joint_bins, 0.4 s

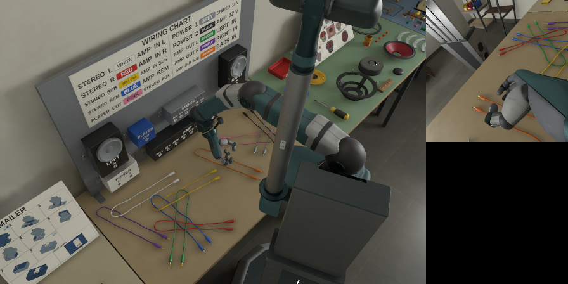R joints -72 76 66 81 -82, 216 388 120, 39 -75 -53, -85 -7 -52, 14, tips 18 26 107, 17 67 108, 6 43 74. Torso joints 803. Base. Camera -682 121 1326, 59 24 -77, 37 -93 0

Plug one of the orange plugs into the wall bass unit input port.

129 142 120 151 51 38 128 128 128 128 128 128 128 128 128 128 128 128 128
